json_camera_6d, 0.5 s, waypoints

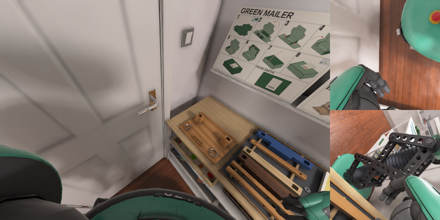R 427 343 393, -21 41 89, -82 42 -38, 32, tips 15 23 124, 24 70 126, 7 70 125, -10 40 66, -21 39 60. L -352 662 678, -27 96 9, -3 9 -100, 25, tips 15 -27 124, 21 -67 126, 4 -66 125, -12 -68 122, -27 -70 109. Base. Head 10 46. Camera 1428, 0 -68 -74
{"right": {"position": [0.427, 0.343, 0.393], "rotation": [0.532, 0.809, -0.252, -0.822, 0.421, -0.385], "gripper": 0.032, "thumb": [0.015, 0.023, 0.124], "index": [0.024, 0.070, 0.126], "middle": [0.007, 0.070, 0.125], "ring": [-0.010, 0.040, 0.066], "little": [-0.021, 0.039, 0.060]}, "left": {"position": [-0.352, 0.662, 0.678], "rotation": [0.962, 0.273, -0.010, -0.035, 0.086, -0.996], "gripper": 0.025, "thumb": [0.015, -0.027, 0.124], "index": [0.021, -0.067, 0.126], "middle": [0.004, -0.066, 0.125], "ring": [-0.012, -0.068, 0.122], "little": [-0.027, -0.070, 0.109]}, "base": [0.000, 0.000, 0.000], "head": [0.169, 0.802]}

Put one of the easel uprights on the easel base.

{"right": {"position": [0.429, 0.344, 0.392], "rotation": [0.531, 0.811, -0.247, -0.822, 0.420, -0.385], "gripper": 0.032, "thumb": [0.015, 0.023, 0.124], "index": [0.024, 0.070, 0.126], "middle": [0.007, 0.070, 0.125], "ring": [-0.010, 0.040, 0.066], "little": [-0.021, 0.039, 0.060]}, "left": {"position": [-0.352, 0.662, 0.677], "rotation": [0.961, 0.275, -0.008, -0.033, 0.089, -0.996], "gripper": 0.025, "thumb": [0.015, -0.026, 0.124], "index": [0.021, -0.067, 0.125], "middle": [0.004, -0.066, 0.125], "ring": [-0.012, -0.068, 0.122], "little": [-0.027, -0.070, 0.109]}, "base": [0.005, 0.015, 0.039], "head": [0.169, 0.802]}
